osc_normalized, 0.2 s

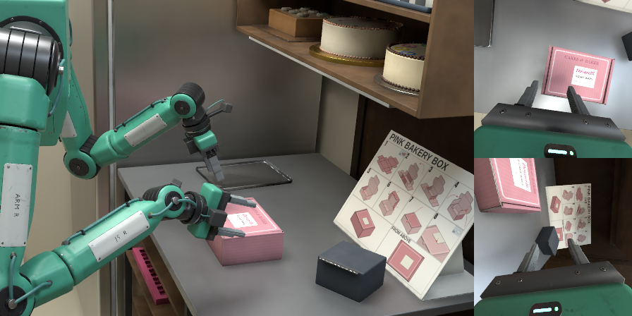R 514 -141 167, 90 28 -34, 33 11 94, 60. L 502 141 170, 37 5 -93, 12 -99 0, 60. Base. Camera 175 -1440 794, 22 91 -34, 97 -22 5

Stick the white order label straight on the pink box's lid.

[0.001, 0.000, -0.001, 0.000, 0.000, 0.000, -0.09, -0.080, 0.236, 0.036, -0.005, -0.055, -0.003, -0.10, 0.000, 0.000, 0.000]
